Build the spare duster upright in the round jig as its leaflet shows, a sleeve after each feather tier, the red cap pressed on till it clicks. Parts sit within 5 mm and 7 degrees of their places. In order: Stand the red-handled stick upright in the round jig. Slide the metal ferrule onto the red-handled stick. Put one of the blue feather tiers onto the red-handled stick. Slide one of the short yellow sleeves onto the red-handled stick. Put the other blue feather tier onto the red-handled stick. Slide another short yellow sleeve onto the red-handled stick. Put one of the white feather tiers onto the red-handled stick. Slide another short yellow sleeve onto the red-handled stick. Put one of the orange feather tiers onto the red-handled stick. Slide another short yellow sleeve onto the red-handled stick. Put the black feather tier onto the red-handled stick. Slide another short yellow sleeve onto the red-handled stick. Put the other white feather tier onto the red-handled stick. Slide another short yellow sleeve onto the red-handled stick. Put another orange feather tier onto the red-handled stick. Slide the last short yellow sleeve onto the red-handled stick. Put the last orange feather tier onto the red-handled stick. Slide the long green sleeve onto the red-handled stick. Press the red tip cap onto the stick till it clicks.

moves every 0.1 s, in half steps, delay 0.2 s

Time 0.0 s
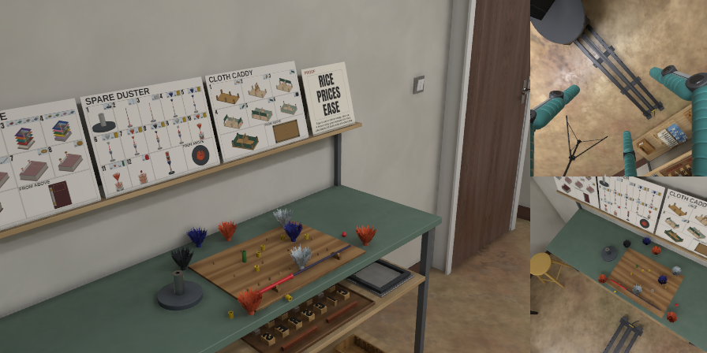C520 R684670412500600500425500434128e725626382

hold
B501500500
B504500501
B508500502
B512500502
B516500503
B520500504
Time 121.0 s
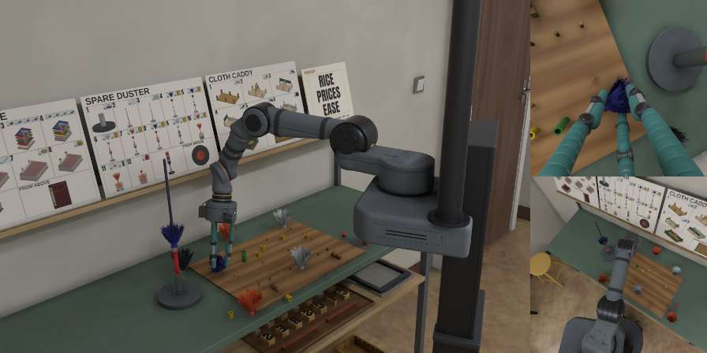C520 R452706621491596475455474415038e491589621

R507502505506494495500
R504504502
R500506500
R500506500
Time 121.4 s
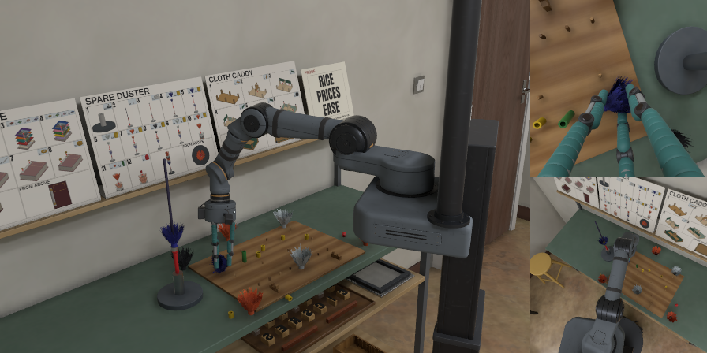C520 R453706622496598479459479411038e490589619

R500506500
R500504500
R500504500
R500504500
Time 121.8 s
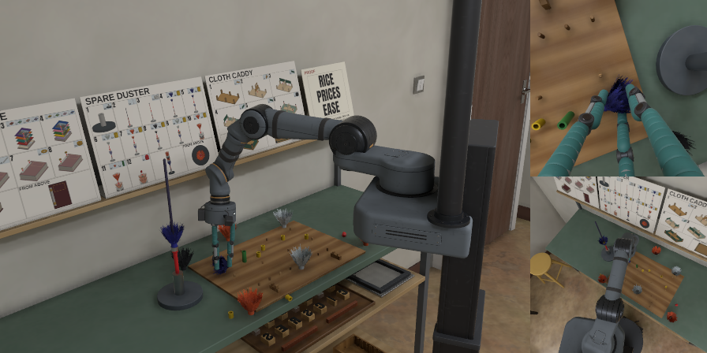C520 R453708622496598479458479411038e490591619

hold
R500502500
hold
hold
R500500500500498500525
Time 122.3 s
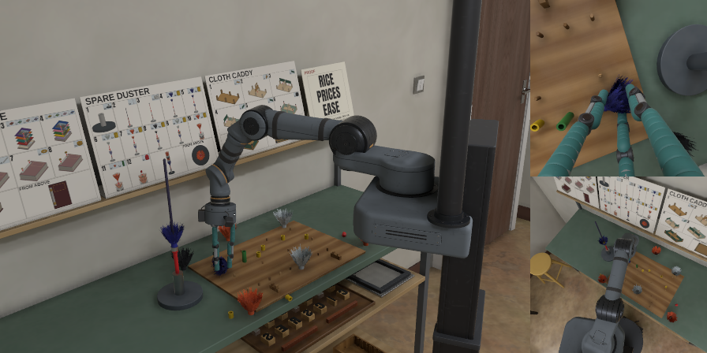C520 R453708622496598479458479411038e490591619

hold
hold
hold
hold
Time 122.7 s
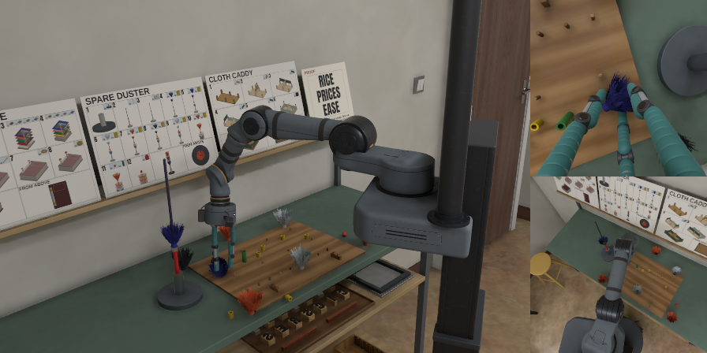C520 R453708622496598479459479411052e490591619

hold
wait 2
R500496500
R500484500e501486502
R500468500e502470503
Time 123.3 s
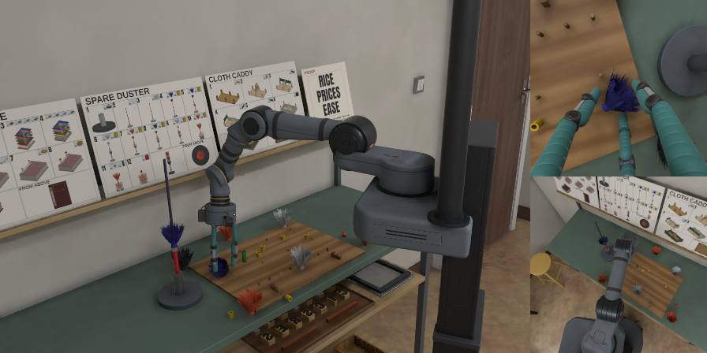C520 R453708622496598479459479411063e490591619

R500454500e504456502
R500452500e501454502
R500454500e500454500
R500464500e498464501
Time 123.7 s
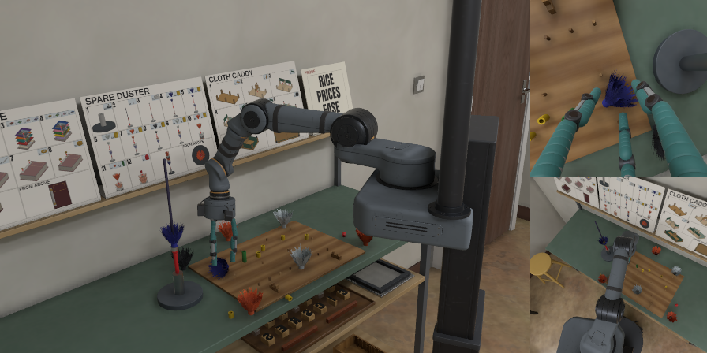C520 R453700622496598479459479411063e490582619

R500482500
hold
hold
hold
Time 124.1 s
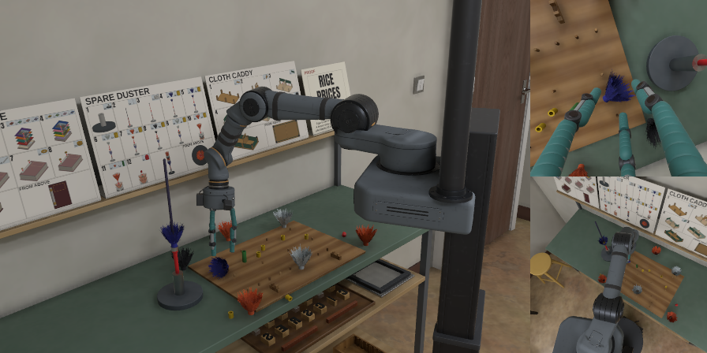C520 R454694622496598479459479411063e490578619

hold
R503498500499510498477
R503498500500520497500
R505498503502536493500
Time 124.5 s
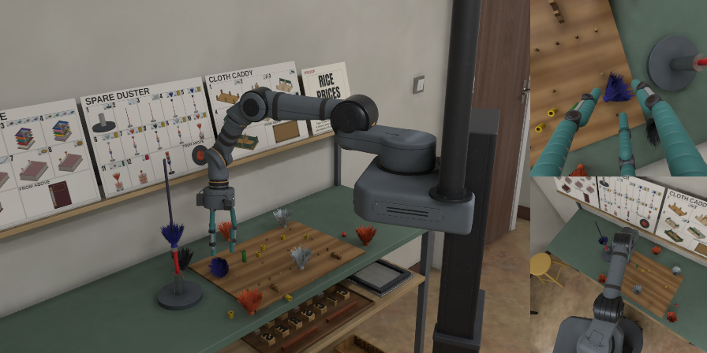C520 R453694622496598479458479411063e490577619

R507498502504550492500
R510496503504558492500
R512496503503560490500
R511494504503562490500
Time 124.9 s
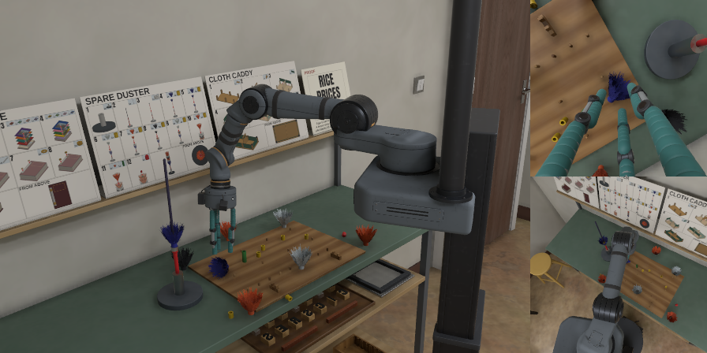C520 R455694623494598482433483428040e490574619

R511496504504562489500
R511496504504564489500
R511496501504562489500
R512496503504564489500
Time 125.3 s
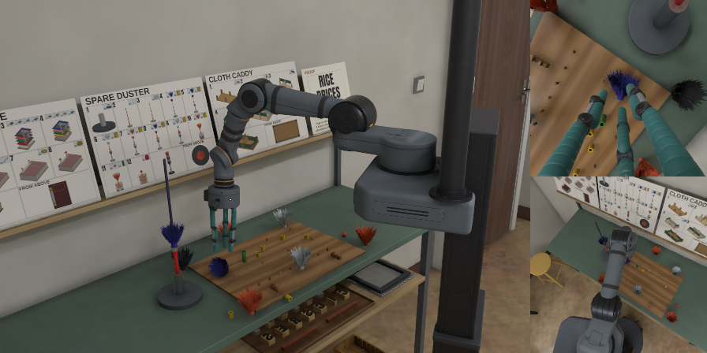C520 R457693624494599487406490466040e489570617

R511496504504562489500
R511498504503562490500
R512498503504564492500
R511500504505564493500
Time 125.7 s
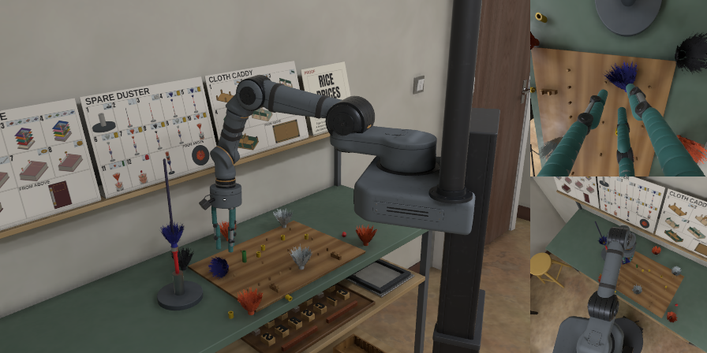C520 R460692624496600491401498513040e488568615

R510500503505564496500
R511502504506564498500
R512502503506564498500
R512502503506564498500
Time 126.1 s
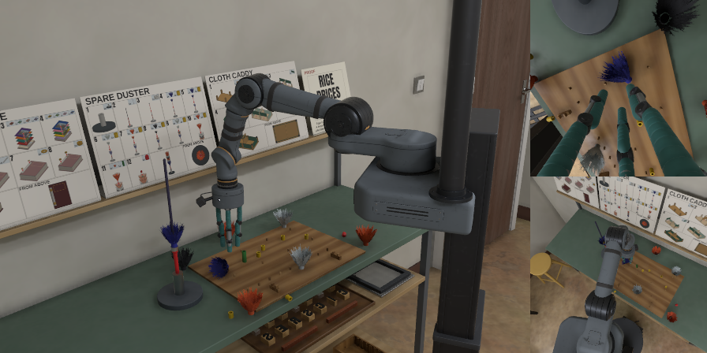C520 R462692625497600496418500557040e488566613

R511502504507564499500
R511504504506564498500
R511502504506562498500
R511502504506562498500
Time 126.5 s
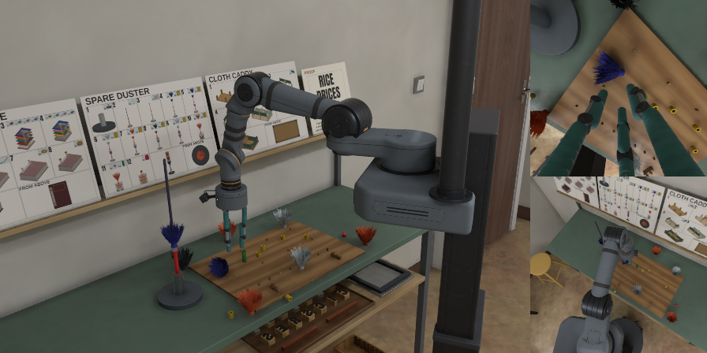C520 R465693626497600501454497589040e487566611

R511502501504560499500
R510502503504550499500
R507502502504540499500
R504500502503528498500
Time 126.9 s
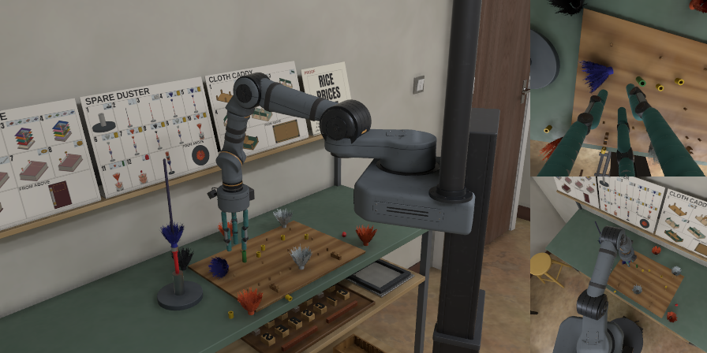C520 R467693627499600505497495600040e487566608

R503500500502516499500
R501500502502508499500
hold
hold
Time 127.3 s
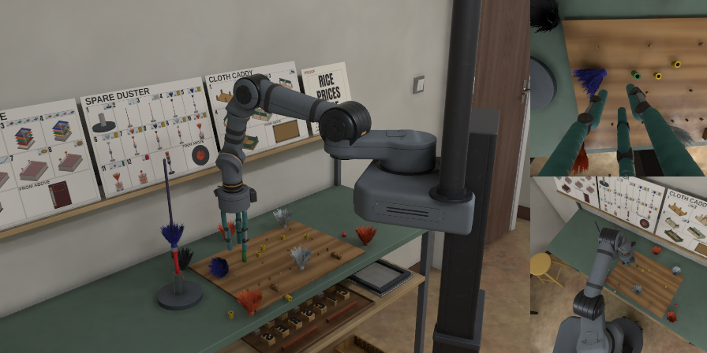C520 R468693627501600507515493599040e487566607

hold
R494504502500504500500
R484508505500512500500
R470516511500522500500
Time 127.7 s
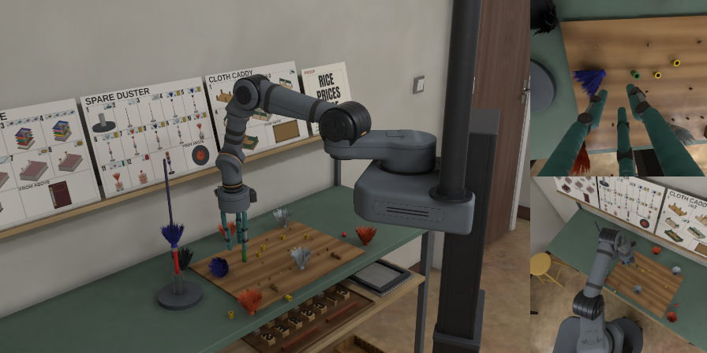C520 R468693627501600507516493598040e487567607

R457522513500528500500
R460528511500526500500
R467534510501522502500
R483540508501514502500
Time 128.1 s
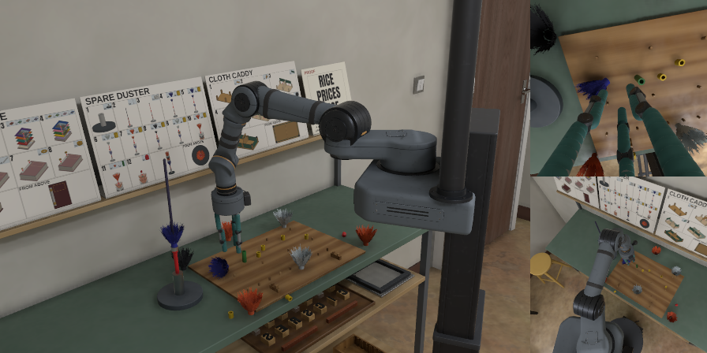C520 R461697629503600507532493594040e485575606

R492544503
R496546501
R497542500
R500532500
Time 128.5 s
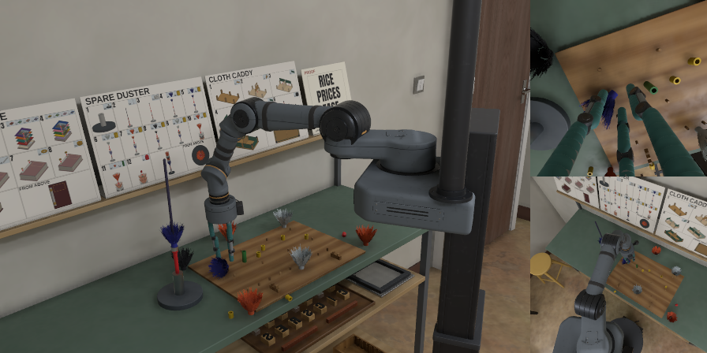C520 R458706631504600506540493591040e484586606

R501518502
R500508500
hold
R500500500
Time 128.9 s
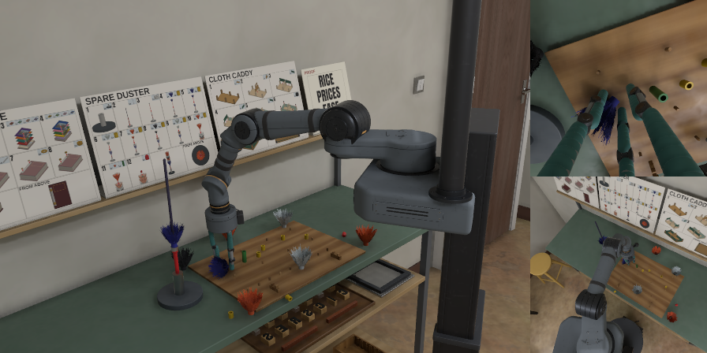C520 R457712631503600507540493591040e485591606

R500500500500502500479
hold
hold
hold
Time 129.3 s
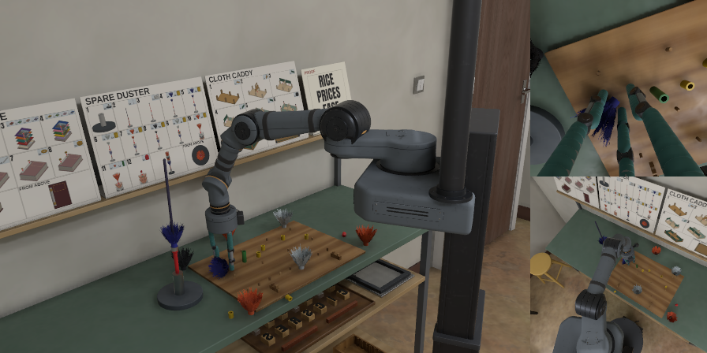C520 R457712630503600507541493591037e485591606

hold
hold
hold
hold
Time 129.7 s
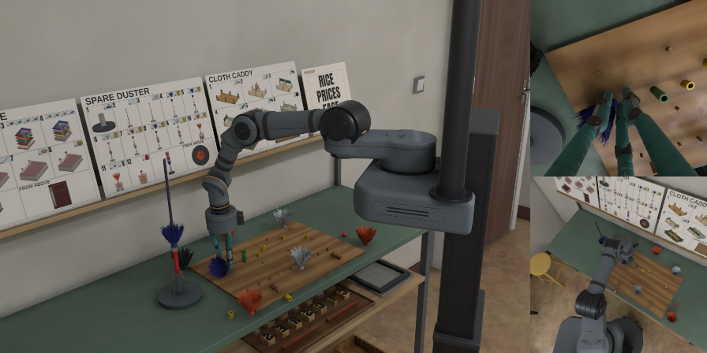C520 R457712630503600507541493591021e485591606

R500492500
R500482500
R498462501
R500440500
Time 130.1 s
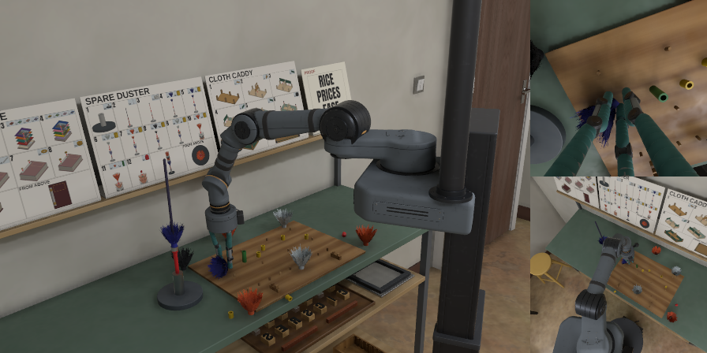C520 R457710630503600507541493591021e484589606

R499420498498500501500
R499408496494500502500
R498402491491502505500
R496402485485504507500
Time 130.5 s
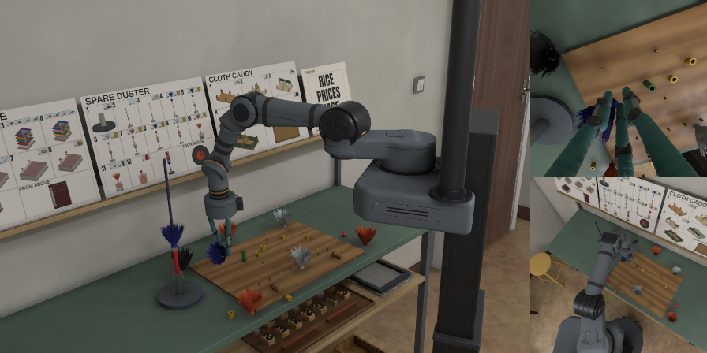C520 R457694630501600506541494591021e485573606

R493402478479506509500
R492404473474506513500
R489404470470506516500
R488406469468508518500
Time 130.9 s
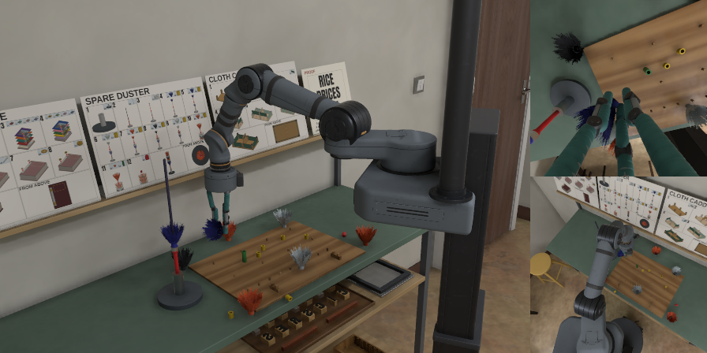C520 R456673626493600493544509589021e491555608

R488404469466508519500
R487404467466508519500
R488402469466508519500
R488404469468506518500
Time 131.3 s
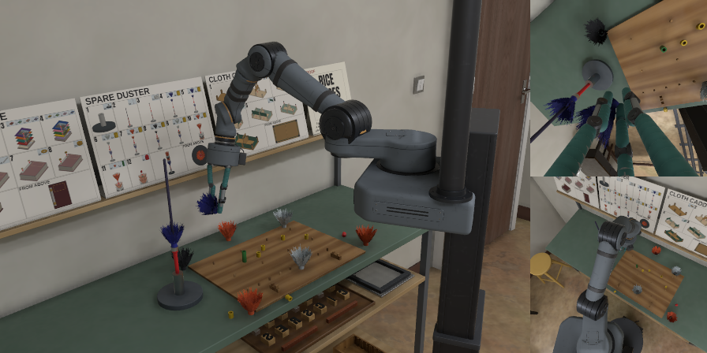C520 R454652619479594472546534582021e500542611

R488402469469506519500
R487402467468508520500
R487400467466508519500
R488402469466506519500
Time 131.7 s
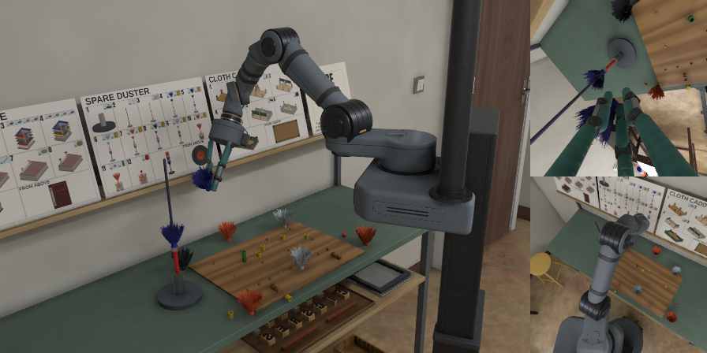C520 R451631612465582455544557569021e509534612

R486402470466506519500
R485404471469506519500
R479414470472506517500
R469426471476506514500
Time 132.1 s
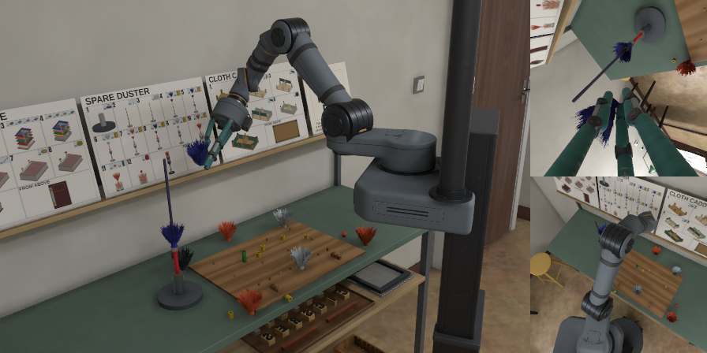C520 R449611606452565441538576553021e515529613

R458444472480504510500
R449462474486502508500
R439478477491500505500
R434490478
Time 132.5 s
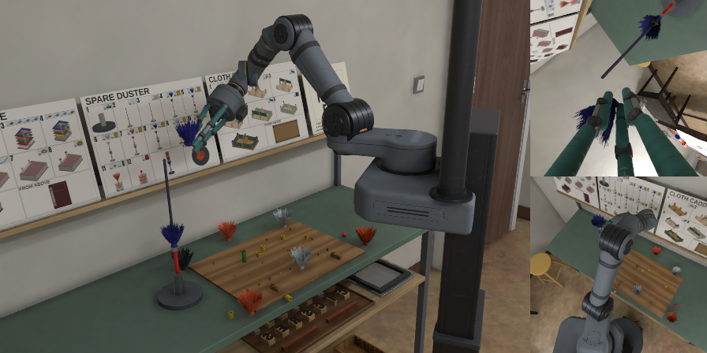C520 R441598600446552434533585540021e514529611

R442498482
R455500485500502503500
R470500491
R481500495
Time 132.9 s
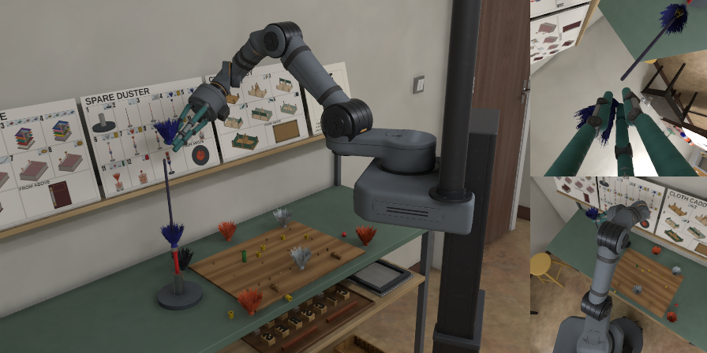C520 R428597596446550433532586539021e507533610

hold
hold
hold
R500500500
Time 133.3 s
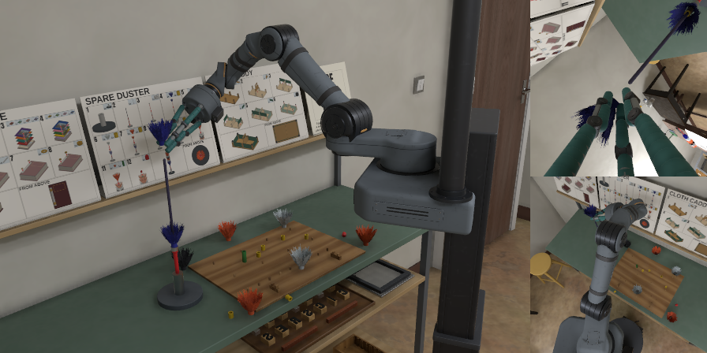C520 R426597595445550433532587538021e506534609

R500504500
R498510501
R498512501
R498512501
R500510500
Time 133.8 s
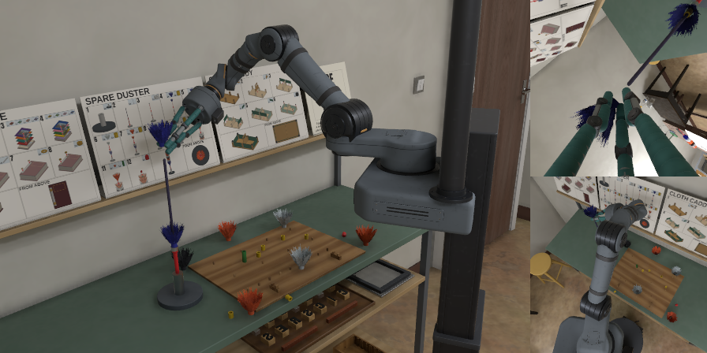C520 R426598595445550433532587538021e506534610

R500510500
R500512500
R500512500
R500512500
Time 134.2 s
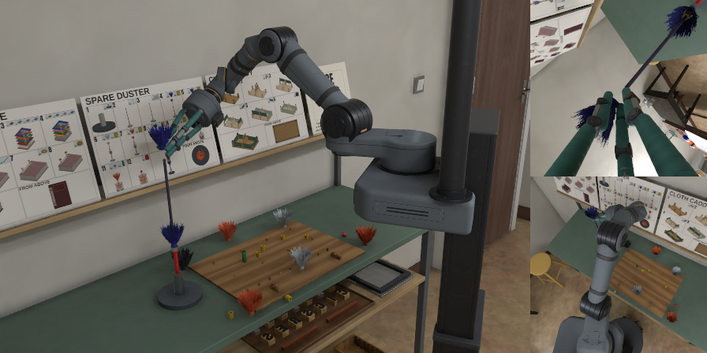C520 R426601595445550433532587538021e505536610

R500512500
R500512500
R500510500
R500510500
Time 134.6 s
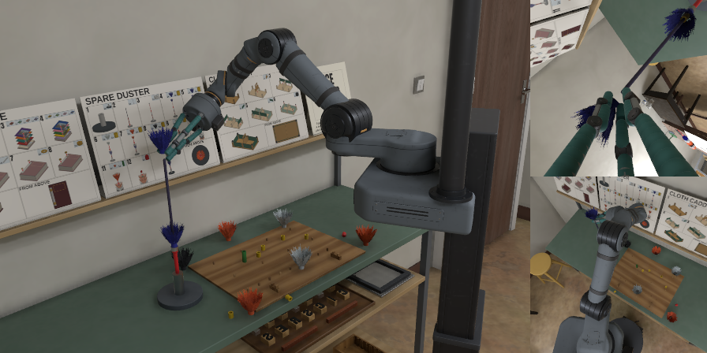C520 R426603595445550433532587538021e504537611

R500510500
R500510500
R500510500
R501508502
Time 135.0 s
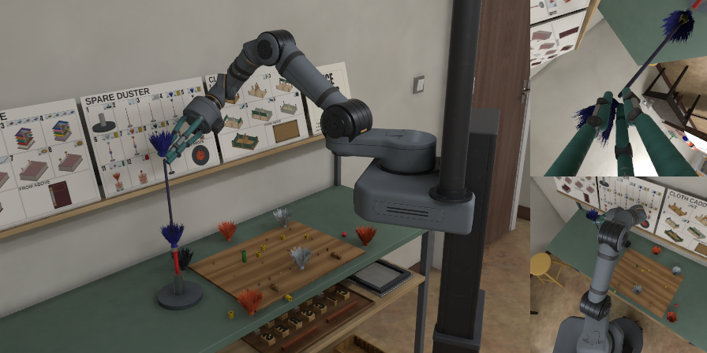C520 R426605595445550433532587538021e504538611

R501506502
R500504500
R500504500
R500504500
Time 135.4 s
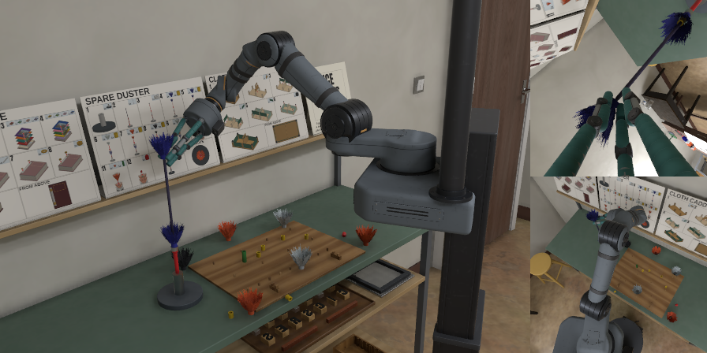C520 R426607595445550433532587538021e503538611

R500506500
R500508500
R500508500
R500510500
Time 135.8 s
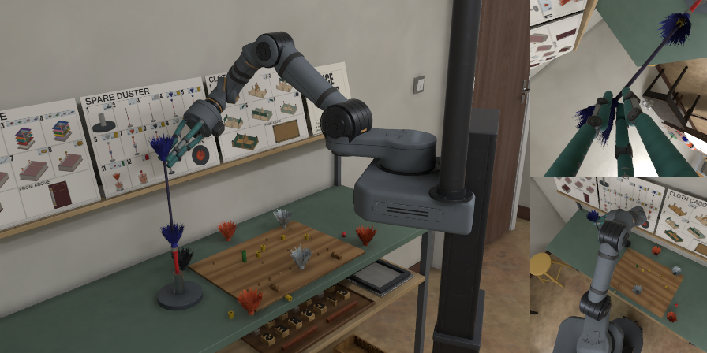C520 R426608595445550433532587538021e503539612

R500510500
hold
hold
hold
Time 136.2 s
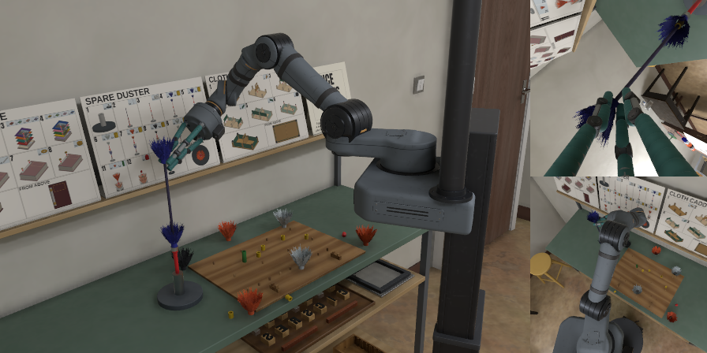C520 R426610595445550433532587538021e502540612

R500506500
R500514500
R500530500
R500546500
R500564500
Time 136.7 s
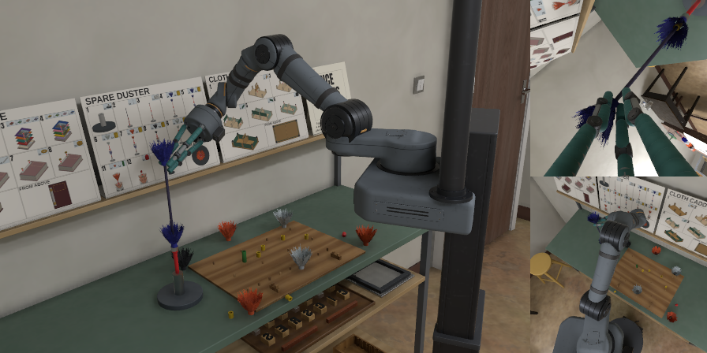C520 R426613595445550433532587538021e502541613

R500574500
R500578500
R500578500
R500578500
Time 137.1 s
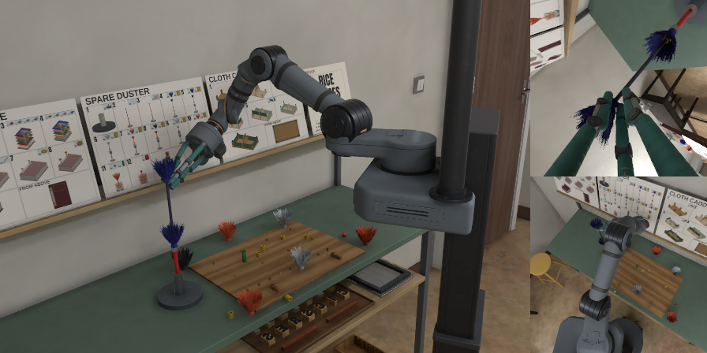C520 R426628595445550433532587538021e498551616

R500576500
R500576500
R500574500
R501568502
